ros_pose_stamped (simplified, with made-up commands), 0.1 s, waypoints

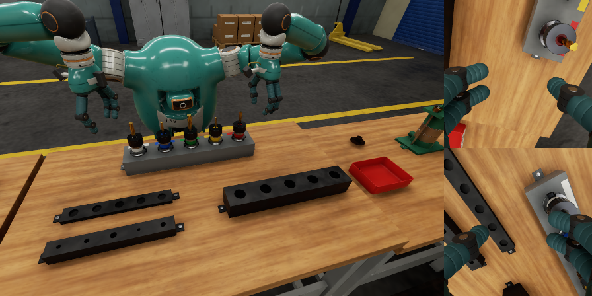R 410 -228 232, 0 1 -100, -90 44 1, 56, tips 0 -37 146, 12 36 146, -12 36 146. L 408 232 226, 0 -1 -100, -97 -24 0, 56, tips 0 37 145, 12 -36 146, -12 -35 146. Base. Camera 969 -61 549, -74 22 -63, 26 96 3
right_pose: {position: {x: 0.4103, y: -0.2278, z: 0.2317}, orientation: {x: 0.531, y: -0.847, z: -0.004, w: 0.000}}
right_gripper: {position: 0.0559}
right_thumb: {thumb_x: 0.0000, thumb_y: -0.0370, thumb_z: 0.1457}
right_index: {index_x: 0.0115, index_y: 0.0364, index_z: 0.1465}
right_middle: {middle_x: -0.0115, middle_y: 0.0356, middle_z: 0.1464}
left_pose: {position: {x: 0.4076, y: 0.2323, z: 0.2257}, orientation: {x: 0.786, y: -0.618, z: 0.001, w: 0.003}}
left_gripper: {position: 0.0556}
left_thumb: {thumb_x: 0.0000, thumb_y: 0.0371, thumb_z: 0.1453}
left_index: {index_x: 0.0115, index_y: -0.0357, index_z: 0.1462}
left_middle: {middle_x: -0.0115, middle_y: -0.0354, middle_z: 0.1460}
base: {forward: 0.0000, left: 0.0000, turn_left: 0.000}

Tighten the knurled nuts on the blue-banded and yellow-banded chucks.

right_pose: {position: {x: 0.4390, y: -0.2981, z: 0.2298}, orientation: {x: 0.540, y: -0.842, z: 0.000, w: 0.003}}
right_gripper: {position: 0.0565}
right_thumb: {thumb_x: 0.0000, thumb_y: -0.0368, thumb_z: 0.1448}
right_index: {index_x: 0.0115, index_y: 0.0367, index_z: 0.1465}
right_middle: {middle_x: -0.0115, middle_y: 0.0362, middle_z: 0.1465}
left_pose: {position: {x: 0.4320, y: 0.2951, z: 0.2331}, orientation: {x: 0.837, y: -0.548, z: 0.001, w: -0.001}}
left_gripper: {position: 0.0568}
left_thumb: {thumb_x: 0.0000, thumb_y: 0.0375, thumb_z: 0.1453}
left_index: {index_x: 0.0115, index_y: -0.0360, index_z: 0.1463}
left_middle: {middle_x: -0.0115, middle_y: -0.0358, middle_z: 0.1460}
base: {forward: 0.0006, left: -0.0006, turn_left: 0.000}
